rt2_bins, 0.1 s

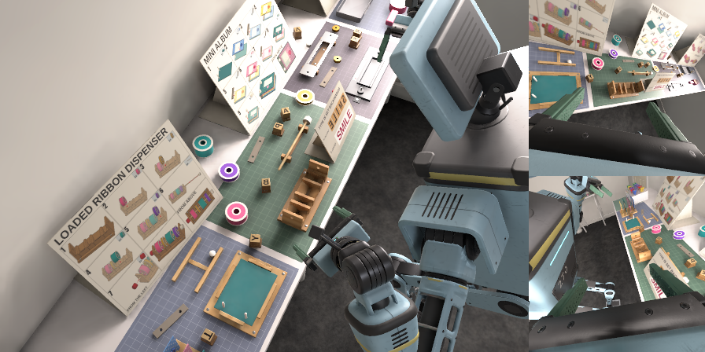R 370 -175 297, -10 87 -49, 99 7 -9, 110. L 328 387 289, 64 -43 -64, -31 -90 30, 110. Base. Camera 172 856 1235, 29 -47 -84, -86 -52 -1

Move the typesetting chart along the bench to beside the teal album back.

0 128 128 128 128 128 128 0 128 128 128 128 128 128 0 133 118 124
